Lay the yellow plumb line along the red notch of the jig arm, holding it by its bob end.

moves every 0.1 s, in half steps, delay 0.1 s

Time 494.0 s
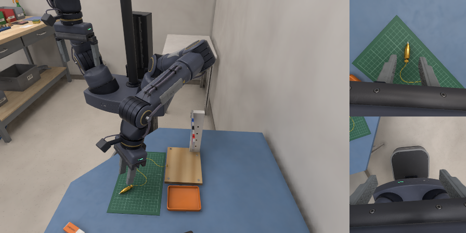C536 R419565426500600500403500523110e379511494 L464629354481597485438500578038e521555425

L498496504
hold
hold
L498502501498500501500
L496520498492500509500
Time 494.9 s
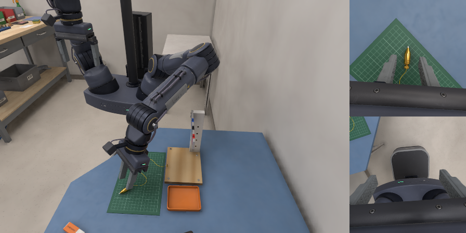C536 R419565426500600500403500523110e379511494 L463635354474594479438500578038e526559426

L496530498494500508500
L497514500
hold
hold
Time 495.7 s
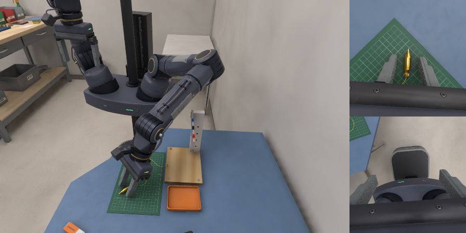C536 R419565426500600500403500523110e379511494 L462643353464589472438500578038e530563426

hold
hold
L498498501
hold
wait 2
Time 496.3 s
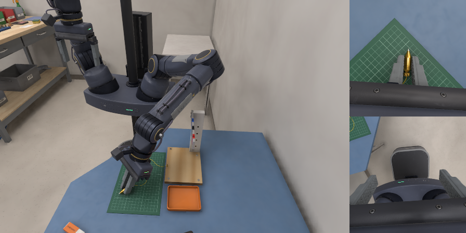C536 R419565426500600500403500523110e379511494 L462643353465589472438500578013e530563426

L503470503500498500500
L508442504498492501500
L514424504497482505500
L519420505493470511500
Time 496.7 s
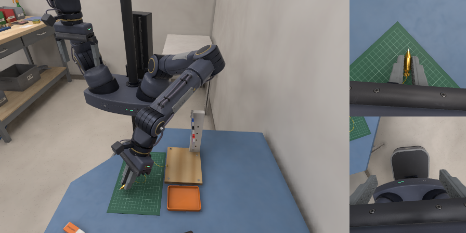C536 R419565426500600500403500523110e379511494 L463636353465589470435500576013e530560428

L526418507492464512500e511440551
L529422510492464512500e509440555
L533422511490464513500e505438559
L536422512490462513500e500436562
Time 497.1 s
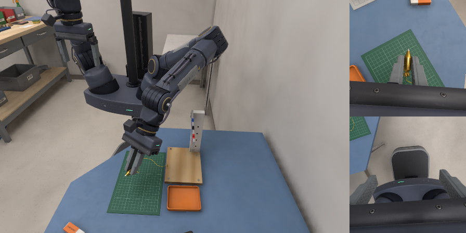C536 R419565426500600500403500523110e379511494 L469619354467584456418498557013e533547438

L540424513492462512500
L543426514492464512500
L546426514492464512500
L547428515492464512500
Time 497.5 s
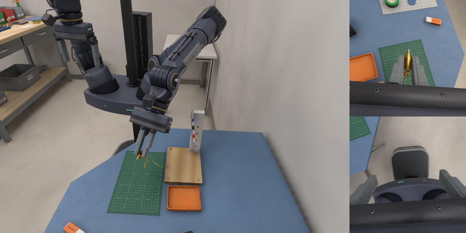C536 R419565426500600500403500523110e379511494 L477606356472578444407493536013e532533452

L548430517492464512500
L554430518490462513500
L555434516490462513500
L558434516492462512500
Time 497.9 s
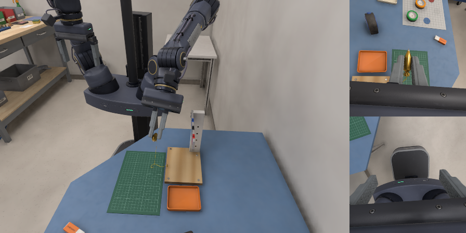C536 R419565426500600500403500523110e379511494 L487591359482572433402486511013e526523467

L559438518492464512500
L563438515491464511500
L566446513491464511500
L570448509492462512500
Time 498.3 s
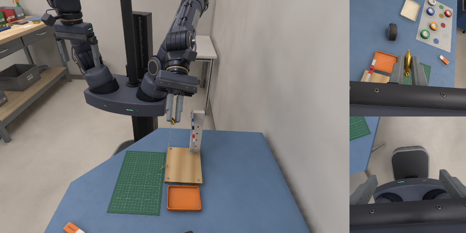C536 R419565426500600500403500523110e379511494 L502577362496566425404476483013e519516479

L572458505492464512500
L568470500491468511500
L554484496494474508500
L540492495497482505500
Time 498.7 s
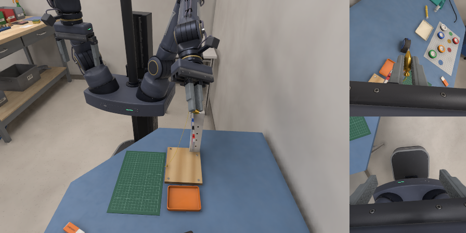C536 R419565426500600500403500523110e379511494 L516570362510562422414466462013e514513484

L520496499497490503500
hold
hold
L498498501
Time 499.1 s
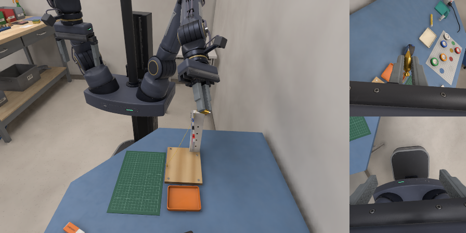C536 R419565426500600500403500523110e379511494 L520569362514561422417464457013e515513483

hold
hold
hold
hold
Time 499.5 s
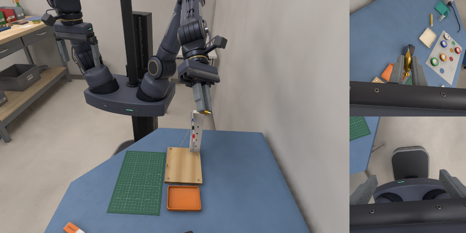C536 R419565426500600500403500523110e379511494 L520570361514561422417464457013e515514483

hold
hold
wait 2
L512506498506498508500
L523514494514496517500
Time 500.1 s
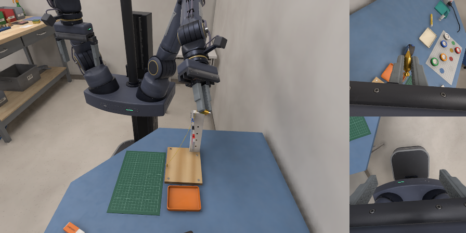C536 R419565426500600500403500523110e379511494 L520570361514561422417464457013e515514483

L534520487519496523500
L537522488521496525500e546528461
L537526488521494525500
L537530488522494526500
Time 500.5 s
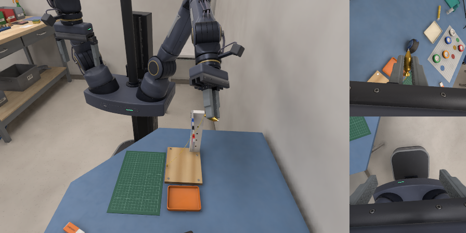C536 R419565426500600500403500523110e379511494 L527574359506572431424458450013e522517477

L531534487522494526500
L528538490522494526500
L524540491522494526500
L520542493522494526500
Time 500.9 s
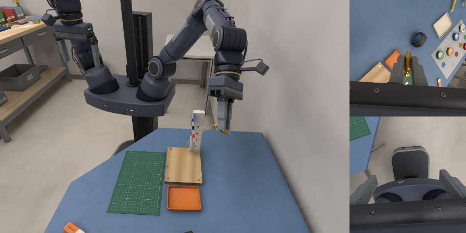C536 R419565426500600500403500523110e379511494 L534581356494582443435454440013e531526467

L519546497523494525500
L517548501523494525500
L513550503523494528500
L508550504523494528500
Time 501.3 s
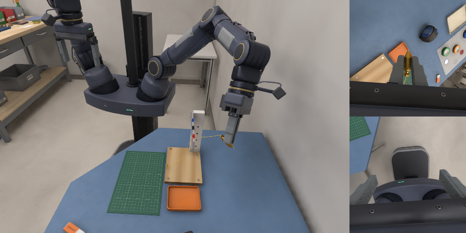C536 R419565426500600500403500523110e379511494 L538590355482588456446453430013e538536457

L504552507523494528500
L498554510523494528500e525564458
L492552509523494528500e519564461
L488554510524494529500
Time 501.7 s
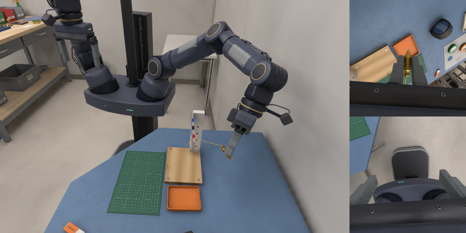C536 R419565426500600500403500523110e379511494 L539603355463588471459457419013e543547449

L482550513524494529500
L476548515525494526500
L470544517525494526500
L467540517523494528500
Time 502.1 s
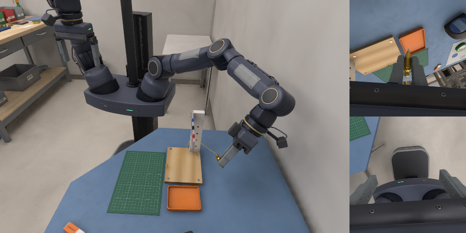C536 R419565426500600500403500523110e379511494 L537613357448584483470464412013e545560441

L461538519524494529500
L458536522524494529500
L457530523523494528500
L455524524523494528500
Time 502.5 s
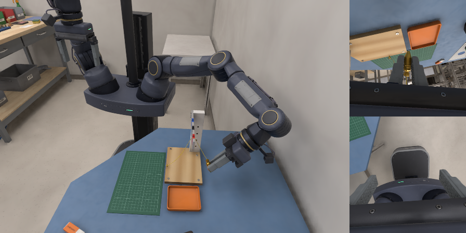C536 R419565426500600500403500523110e379511494 L529623361431572496482477404013e546569437

L455518524522494526500
L457514523521496525500
L466508518515496518500
L476504515512498514500
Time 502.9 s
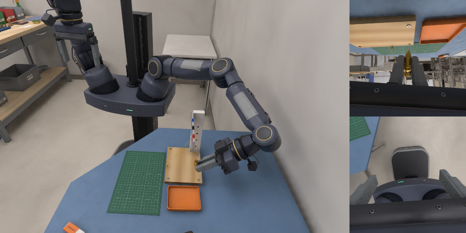C536 R419565426500600500403500523110e379511494 L520627365418557504489490401013e547575437

L485500510506498508500
L494498505
hold
hold
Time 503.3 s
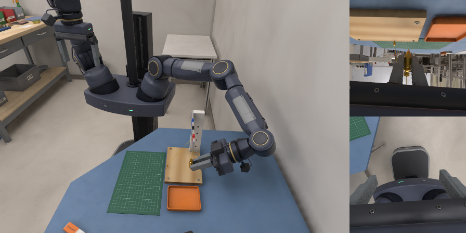C536 R419565426500600500403500523110e379511494 L516628367414551505491495401013e548577438

L498498501500500500529
hold
hold
hold
hold
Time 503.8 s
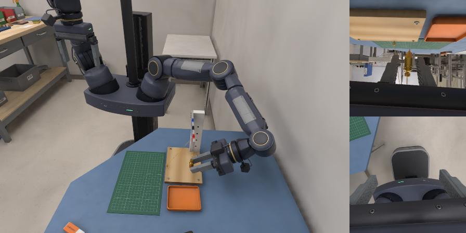C536 R419565426500600500403500523110e379511494 L516628367414551505491495401031e548577437

hold
hold
hold
L518486503499500498500
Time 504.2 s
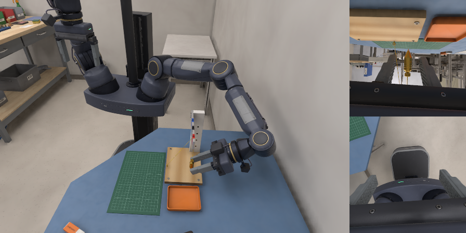C536 R419565426500600500403500523110e379511494 L516628367414551505491495401042e548577437

L538472502497500497500
L550466500498500488500
L550470500499500477500
L547472500499500467500
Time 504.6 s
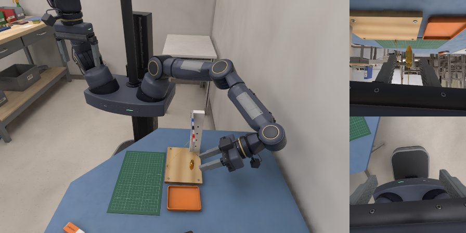C536 R419565426500600500403500523110e379511494 L524623367418556505491495401042e547576437

L547470500497500466500
L547468500499500467500
L544470500497500469500
L536472499498500473500
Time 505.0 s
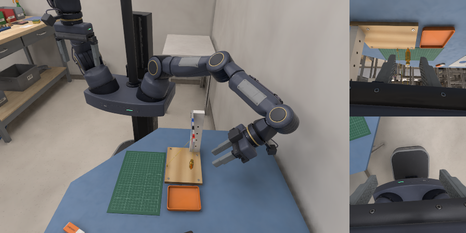C536 R419565426500600500403500523110e379511494 L535617366433574504490496401042e544568436

L527478501498500478500
L514486501
L505494503
hold
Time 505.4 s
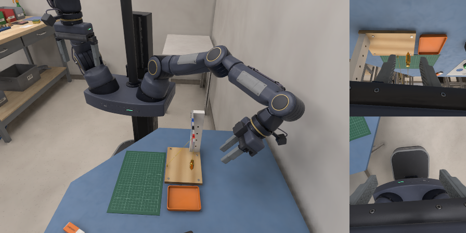C536 R419565426500600500403500523110e379511494 L540614366443582503489496401042e542563436

hold
hold
hold
L497498503
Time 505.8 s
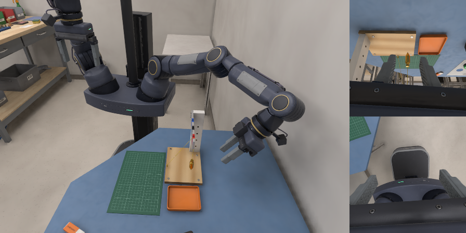C536 R419565426500600500403500523110e379511494 L540614366443582503489496401042e542563436

hold
L497498503
hold
hold
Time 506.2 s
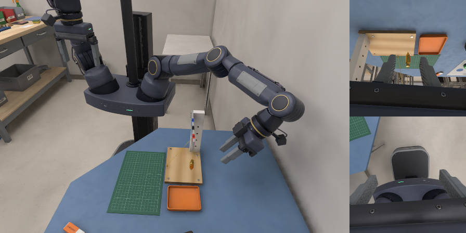C536 R419565426500600500403500523110e379511494 L540614366443582503489496401042e542563436

hold
hold
hold
hold
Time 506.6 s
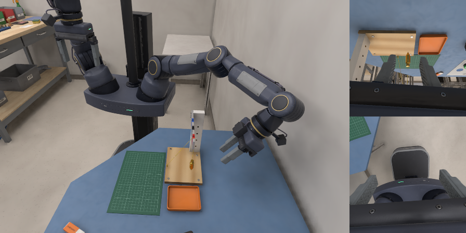C536 R419565426500600500403500523110e379511494 L540614366443582503489496401042e542563436

done
